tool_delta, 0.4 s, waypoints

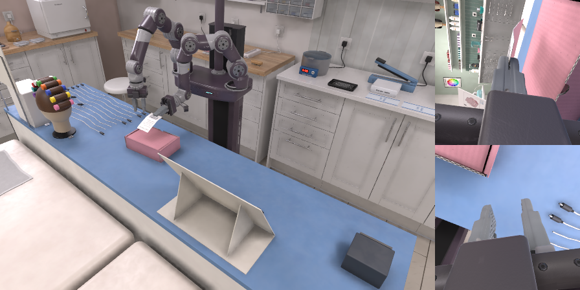R -403 714 1368, -1 100 -4, -100 -1 -3, 35. L -299 707 1290, -56 17 -81, 10 98 14, 0. Base. Camera 860, 1 57 82, 100 -2 0

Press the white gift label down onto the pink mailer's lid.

R578509509498503544500 L500556524500497500499 B500499500
